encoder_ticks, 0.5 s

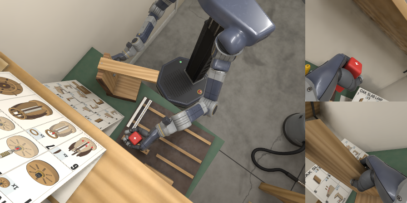R joints 53 24 -87 94 -35 -31 142, 599 -65 1008, 66 71 -24, 73 -68 1, 22, tips 15 27 124, 21 63 125, 4 64 125, -13 64 121, -27 63 109. L joints 47 54 -28 88 45 -57 72, 665 342 1270, 71 -66 -24, -68 -73 0, 8, tips 22 -30 122, 21 -58 123, 4 -47 122, -12 -52 121, -28 -70 109. Torso joints 654. Base. Camera 594 440 2103, -11 -21 -97, -87 49 0
2646,2323,1063,3117,1652,1697,3659,22,15,27,124,21,63,125,4,64,125,-13,64,121,-27,63,109,2582,2666,1730,3055,2558,1404,2872,8,22,-30,122,21,-58,123,4,-47,122,-12,-52,121,-28,-70,109,654,0,0,2048

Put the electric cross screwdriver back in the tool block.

2643,2321,1065,3117,1653,1693,3660,7,19,60,110,19,46,119,5,53,120,-12,59,120,-27,61,108,2654,2644,1756,2924,2632,1479,2726,0,25,-53,114,21,-48,120,5,-45,122,-12,-52,121,-27,-68,109,655,0,0,2048
